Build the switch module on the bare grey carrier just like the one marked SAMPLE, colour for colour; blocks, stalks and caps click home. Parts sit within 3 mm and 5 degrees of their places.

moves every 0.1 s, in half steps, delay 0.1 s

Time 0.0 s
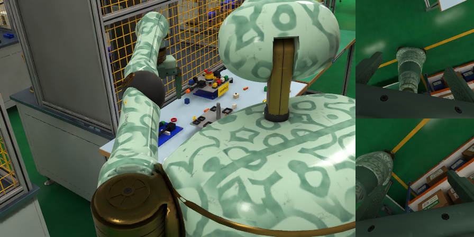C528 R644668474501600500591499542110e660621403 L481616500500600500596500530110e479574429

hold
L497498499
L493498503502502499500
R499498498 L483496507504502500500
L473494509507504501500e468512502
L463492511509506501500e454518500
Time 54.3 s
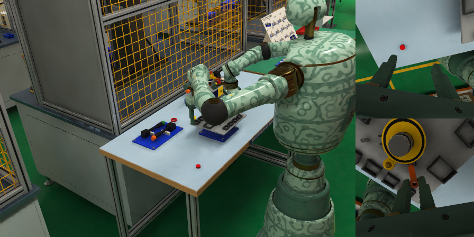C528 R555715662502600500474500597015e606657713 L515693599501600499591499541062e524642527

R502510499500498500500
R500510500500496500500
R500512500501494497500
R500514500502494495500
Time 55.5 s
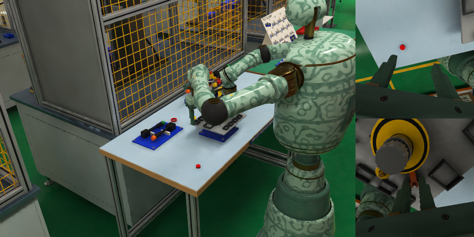C528 R555721662506600501476500597015e605660710 L515693599501600499591499541062e524642527

hold
hold
R502500499500500500510
R502500499500500500507
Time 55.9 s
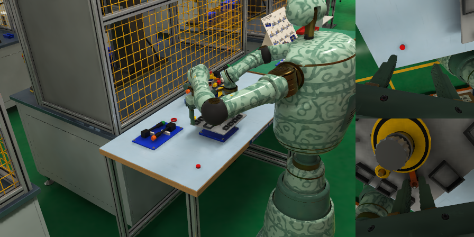C528 R555721662502600501473500596015e606661711 L515693599501600499591499541062e524642527

hold
hold
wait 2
R500474500
R504448505
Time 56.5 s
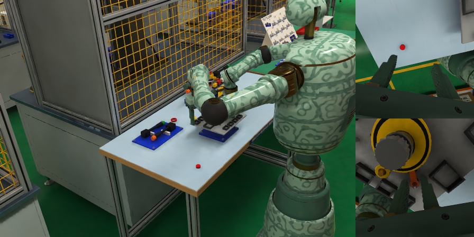C528 R555721662503600501473500596022e606661711 L515693599501600499591499541062e524642527

R522440526
R541450552500502500506
R563476578e567486567
R575502592500502500500e591506572
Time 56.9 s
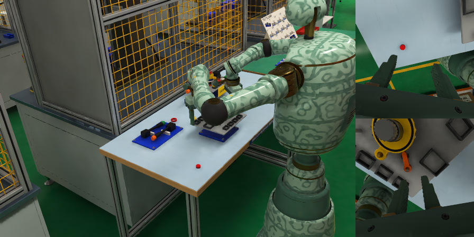C528 R558712666502600501473500596024e610653718 L514693598501600499591499541062e524641527

R580514599500504500500e605512569
R581516600e612510559
R580518599499504498500e614508550
R580518599e617504540
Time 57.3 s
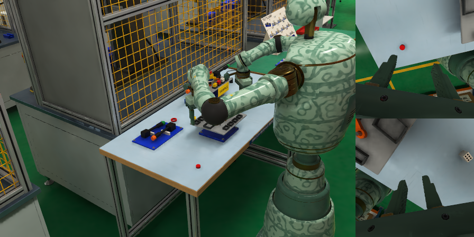C528 R575712688501600501476500597028e631655733 L515693599501600499591499541062e524641527

R581516600502504499500e619500530
R581516600
R580516599502502499500
R578516598500504500500
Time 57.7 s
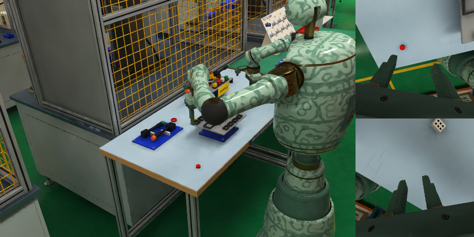C528 R593715710501600501478499598028e657655740 L515693599501600499591499541062e524641527

R578514598
R580514599500504500500
R579514599
R579516599502504499500
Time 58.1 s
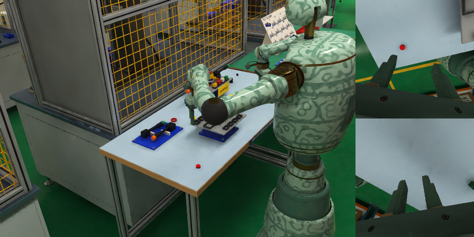C528 R610719731501600500480500598028e680651739 L515693599501600499591499541062e524641527

R578516598
R580514597
R580514597501504502500
R578514598
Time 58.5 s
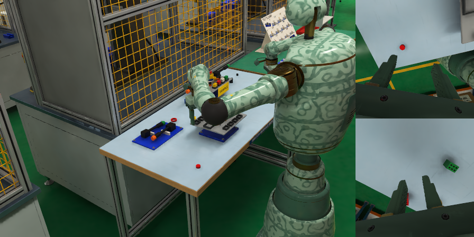C528 R627722753501600500482500598028e694647736 L515693599501600499591499541062e524641527

R579514599502504499500
R579514599
R578514598503502501500
R577514596503504501500
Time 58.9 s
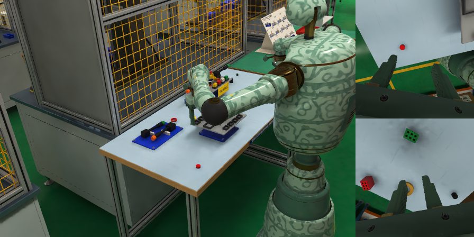C528 R644725774501600500485500599028e698645734 L515693599501600499591499541062e524641527

R571516587
R558516576500502500500
R539520551
R522524527
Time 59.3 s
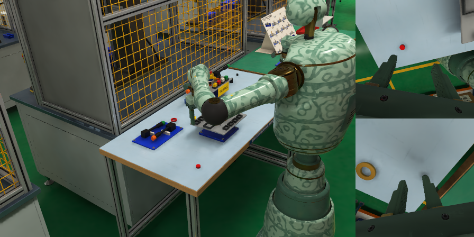C528 R659728793500600500487500599028e695648735 L515693599501600499591499541062e524641527

R509516511
hold
hold
hold
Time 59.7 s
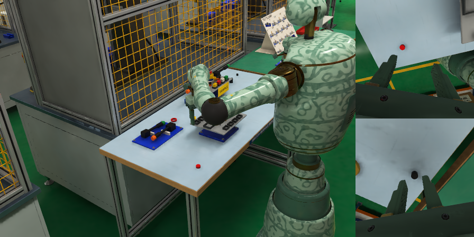C528 R662732797500600500487500599028e692651736 L515693599501600499591499541062e524641527

hold
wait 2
R498500501
hold
hold
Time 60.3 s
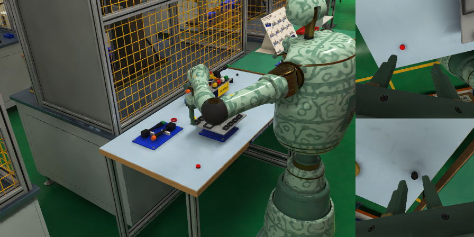C528 R662732797500600500487500599028e692651736 L515693599501600499591499541062e524641527

hold
R501522497
R501542497502502499500
R501540497e487510501
R502524499
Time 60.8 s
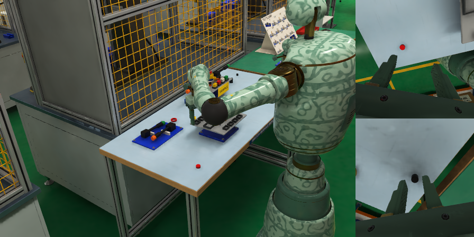C528 R662736796500600501488500599028e691653736 L515693599501600499591499541062e524641527

R500510500
R499508498
hold
hold
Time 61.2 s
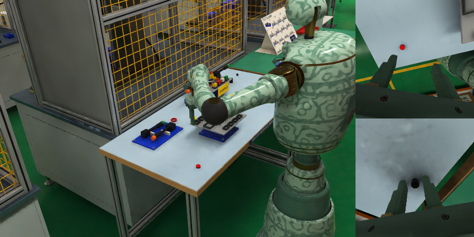C528 R662740796501600501488499599028e689654736 L515693599501600499591499541062e524641527

R500498500501500502472
hold
hold
hold
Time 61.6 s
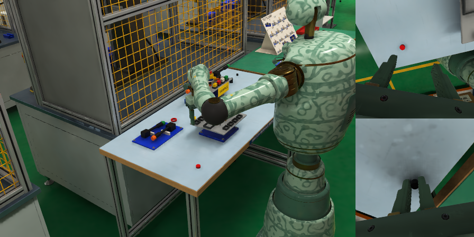C528 R662740796500600501488499599013e689654736 L515693599501600499591499541062e524641527

hold
hold
R494476492
R484456478
R460456447
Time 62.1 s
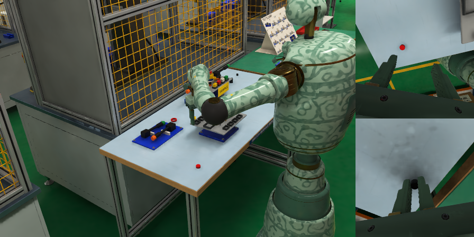C528 R661737795500600502488498599013e690653736 L515693599501600499591499541062e524641527

R435468417
R422476402
R418480398
R417482396
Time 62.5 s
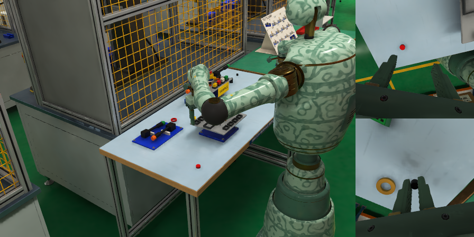C528 R647731778500600503488497599013e697647734 L515693599501600499591499541062e524641527

R417482396
R417480396
R417480396
R417482396
